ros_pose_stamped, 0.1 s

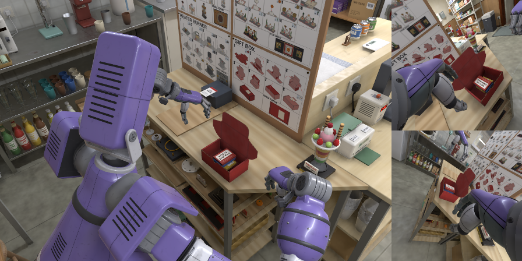R 472 -236 987, 7 15 -99, 38 91 17, 25, tips 15 27 124, 24 67 126, 7 67 126, -10 40 66. L 482 153 1064, 9 -9 -99, -90 43 -12, 68, tips 15 -5 125, 21 -88 126, 4 -88 125, -13 -89 121. Base. Camera -83 -570 1800, 46 60 -66, 76 -65 -6
right_pose: {position: {x: 0.4719, y: -0.2362, z: 0.9866}, orientation: {x: 0.197, y: 0.977, z: 0.082, w: 0.018}}
right_gripper: {position: 0.0255}
right_thumb: {thumb_x: 0.0150, thumb_y: 0.0265, thumb_z: 0.1242}
right_index: {index_x: 0.0238, index_y: 0.0668, index_z: 0.1257}
right_middle: {middle_x: 0.0066, middle_y: 0.0672, middle_z: 0.1256}
right_ring: {ring_x: -0.0104, ring_y: 0.0405, ring_z: 0.0656}
left_pose: {position: {x: 0.4816, y: 0.1527, z: 1.0641}, orientation: {x: -0.531, y: 0.845, z: -0.063, w: 0.012}}
left_gripper: {position: 0.0684}
left_thumb: {thumb_x: 0.0146, thumb_y: -0.0049, thumb_z: 0.1245}
left_index: {index_x: 0.0209, index_y: -0.0883, index_z: 0.1255}
left_middle: {middle_x: 0.0038, middle_y: -0.0883, middle_z: 0.1252}
left_ring: {ring_x: -0.0129, ring_y: -0.0887, ring_z: 0.1213}
base: {forward: 0.0000, left: 0.0000, turn_left: 0.000}

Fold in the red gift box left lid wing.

right_pose: {position: {x: 0.4719, y: -0.2362, z: 0.9869}, orientation: {x: 0.198, y: 0.977, z: 0.083, w: 0.018}}
right_thumb: {thumb_x: 0.0153, thumb_y: 0.0268, thumb_z: 0.1249}
right_ring: {ring_x: -0.0104, ring_y: 0.0405, ring_z: 0.0657}
left_pose: {position: {x: 0.4850, y: 0.1390, z: 1.0760}, orientation: {x: -0.530, y: 0.845, z: -0.062, w: 0.028}}
left_gripper: {position: 0.0683}
left_thumb: {thumb_x: 0.0146, thumb_y: -0.0052, thumb_z: 0.1245}
left_index: {index_x: 0.0209, index_y: -0.0885, index_z: 0.1255}
left_middle: {middle_x: 0.0038, middle_y: -0.0879, middle_z: 0.1252}
left_ring: {ring_x: -0.0129, ring_y: -0.0888, ring_z: 0.1213}
base: {forward: 0.0001, left: 0.0001, turn_left: 0.000}
